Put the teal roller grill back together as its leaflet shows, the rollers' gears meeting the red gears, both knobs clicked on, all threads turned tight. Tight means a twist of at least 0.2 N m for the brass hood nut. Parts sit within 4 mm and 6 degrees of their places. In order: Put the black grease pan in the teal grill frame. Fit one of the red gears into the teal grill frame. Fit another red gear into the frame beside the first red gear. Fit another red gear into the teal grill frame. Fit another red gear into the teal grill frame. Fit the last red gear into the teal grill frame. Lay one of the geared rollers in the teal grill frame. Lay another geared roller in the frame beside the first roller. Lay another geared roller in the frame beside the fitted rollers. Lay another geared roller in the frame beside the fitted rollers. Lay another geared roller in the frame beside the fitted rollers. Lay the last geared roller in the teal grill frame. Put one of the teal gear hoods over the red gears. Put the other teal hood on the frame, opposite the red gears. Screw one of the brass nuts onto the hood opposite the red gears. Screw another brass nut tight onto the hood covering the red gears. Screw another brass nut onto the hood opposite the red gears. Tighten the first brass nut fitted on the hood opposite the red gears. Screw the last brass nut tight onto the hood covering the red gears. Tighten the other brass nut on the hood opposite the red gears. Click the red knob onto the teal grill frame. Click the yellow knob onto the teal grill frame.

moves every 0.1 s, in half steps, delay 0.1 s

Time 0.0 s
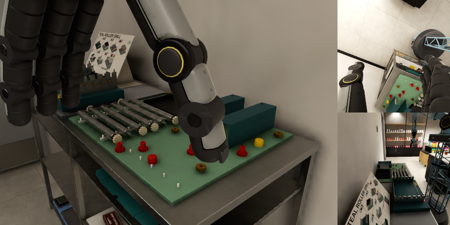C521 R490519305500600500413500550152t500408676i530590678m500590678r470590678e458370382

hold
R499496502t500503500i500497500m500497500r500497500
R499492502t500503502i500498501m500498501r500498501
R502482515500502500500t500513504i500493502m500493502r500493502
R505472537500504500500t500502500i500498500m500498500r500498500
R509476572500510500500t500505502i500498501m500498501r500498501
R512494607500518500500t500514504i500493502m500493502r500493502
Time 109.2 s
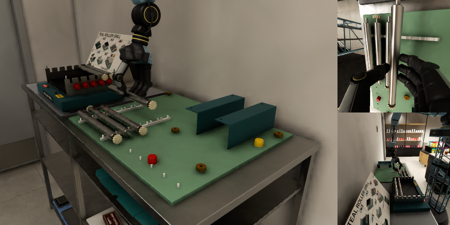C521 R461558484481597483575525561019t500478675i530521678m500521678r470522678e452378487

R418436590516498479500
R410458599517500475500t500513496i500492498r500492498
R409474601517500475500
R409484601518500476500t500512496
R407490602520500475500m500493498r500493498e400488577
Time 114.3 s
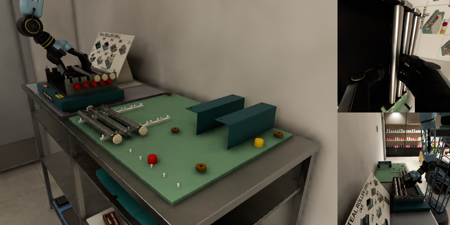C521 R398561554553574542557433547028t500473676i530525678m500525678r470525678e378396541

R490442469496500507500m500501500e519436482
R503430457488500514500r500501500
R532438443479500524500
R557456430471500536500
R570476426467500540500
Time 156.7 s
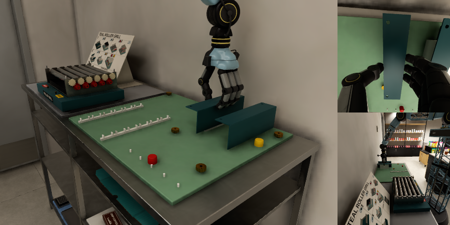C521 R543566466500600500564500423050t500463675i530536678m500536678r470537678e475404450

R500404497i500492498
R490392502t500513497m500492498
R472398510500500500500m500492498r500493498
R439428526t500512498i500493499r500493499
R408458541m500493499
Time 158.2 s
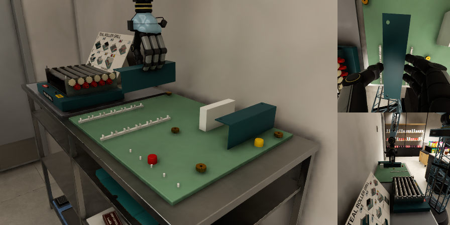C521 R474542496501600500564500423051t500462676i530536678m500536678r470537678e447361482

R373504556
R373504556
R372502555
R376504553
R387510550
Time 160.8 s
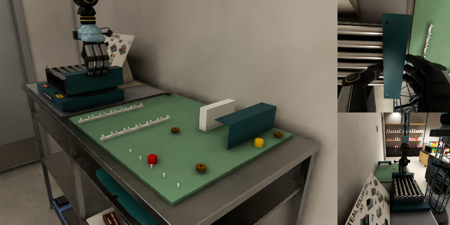C521 R422553522500600499562499422051t500462676i530536678m500536678r470537678e417369517

R499516502
R500514500
R501510498
R501506498
hold
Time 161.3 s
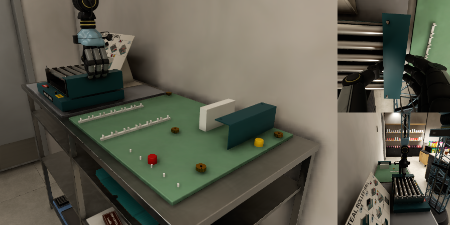C521 R422557522500600498562498422051t500462676i530536678m500536678r470537678e418372518

hold
hold
Rt500505499i500497499m500497499r500497499
Rt500501500i500500501m500500501r500500501
Rt500499500i500501500m500501500r500501500
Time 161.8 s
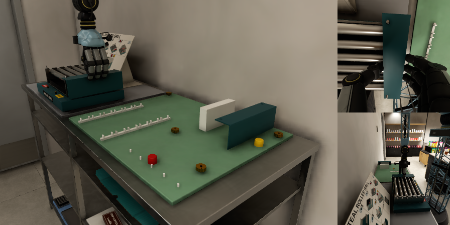C521 R422557522500600499563499422052t500462676i530537678m500537678r470537678e418372517

Rt500499500
Rt500499500i500501499m500501499r500501499
Rt500498500
R502496501t500494500i500505500m500505500r500505500
R502492501t500491500i500506500m500506500r500506500
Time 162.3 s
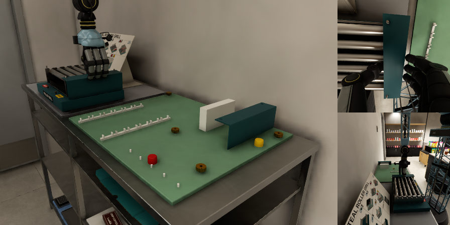C521 R422557522501600498563498422055t500460676i530539678m500539678r470539678e418372518

R501478498t500490500
R504462495t500495500
R519448487t500499500
R540446476
R572462457
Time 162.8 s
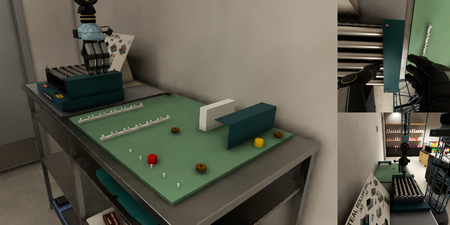C521 R424548521501600499562498422069t500452676i530544678m500544678r470544678e417362513

R598482443t500501500
R616498432
R623506430
R622508429
R620508430
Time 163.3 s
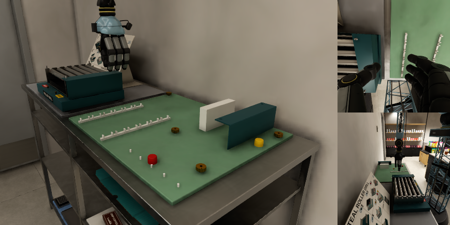C521 R451546505500600498562498422068t500452676i530544678m500544678r470544678e437362495

R620508430e580516413
R622508429502500501500e576518407
R623508427e568520411
R624508428501498498500
R622508431
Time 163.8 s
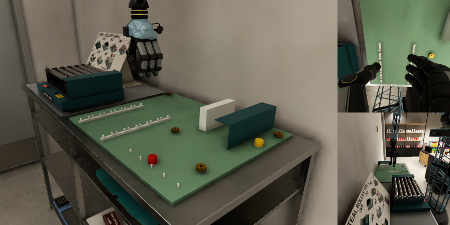C521 R482548487499600499563500422068t500452676i530544678m500544678r470544678e455367474

R620508430
R620508430
R622508429
R620508430501500498500
R620508430e541548424
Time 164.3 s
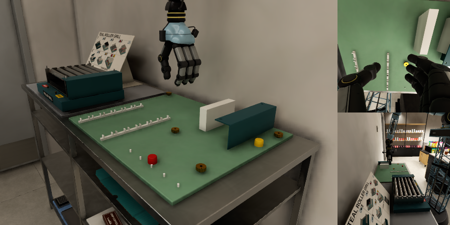C521 R514550469500600499563499423068t500452676i530544678m500544678r470544678e467377455

R620508430
R620508430
R620508433
R618510433
R607516439501500498500
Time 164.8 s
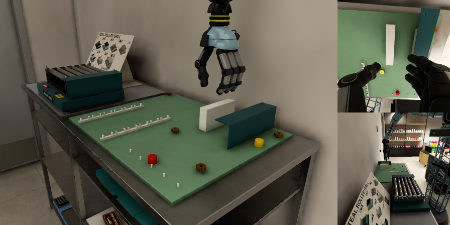C521 R545552452500600500563500423068t500452676i530544678m500544678r470544678e475394439

R590524446
R560534465
R534538482
R512530495
R504516498
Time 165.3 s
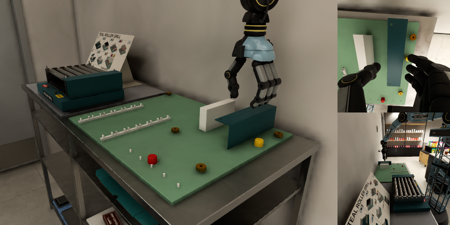C521 R563560441499600500563501423068t500453676i530544678m500544678r470544678e478412433

hold
R499500502
hold
hold
hold
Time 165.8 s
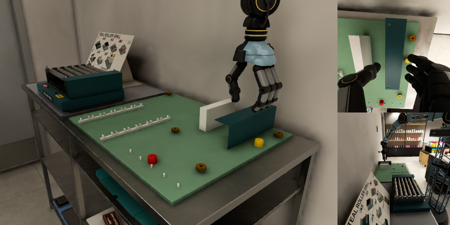C521 R563561441500600500563500423068t500453676i530544678m500544678r470544678e478412433

R500502500
R499508502
R500522503500498500500
R500534503
R500538503
R500532503
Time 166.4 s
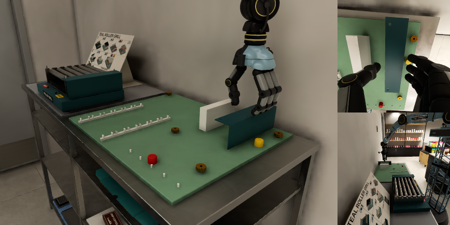C521 R563566442500600500564500423068t500453676i530544678m500544678r470544678e478419433

R499522502
hold
R500502500
hold
hold
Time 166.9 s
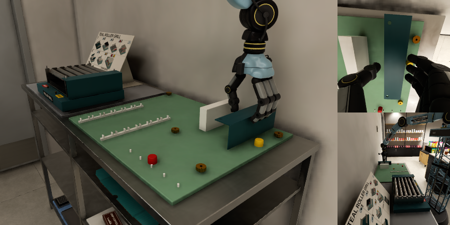C521 R563570442500600500564500423068t500453676i530544678m500544678r470544678e478422433

hold
Rt500502500i500498500m500498500r500498500
Rt500505500i500495500m500495500r500495500
Rt500509500
Rt500505500i500495500m500495500r500495500
Rt500505500i500495500m500495500r500495500
Rt500505500i500495500m500495500r500495500
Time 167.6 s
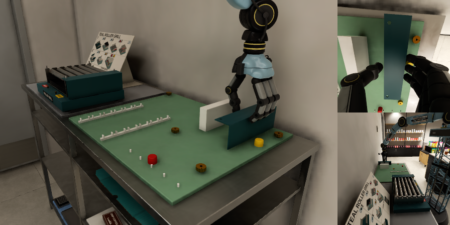C521 R563570442500600500564500423056t500459676i530539678m500539678r470539678e478422433

Rt500504499i500499500m500499500r500499500
Rt500511497i500496499m500496499r500496499
Rt500518495i500493498m500492498r500493498
R498498499t500518495i500491498m500491498r500491498
R498492499t500518496i500490498m500490498r500490498
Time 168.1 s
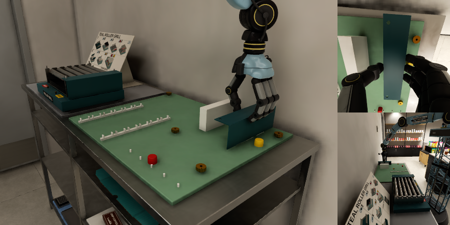C521 R563570442500600500564500423051t500463675i530537678m500537678r470537678e478422433

R500476500t500517496
R501454498t500516496
R503422497t500515496e501428490
R500396497t500514497r500491499
R496376502i500491499m500491499
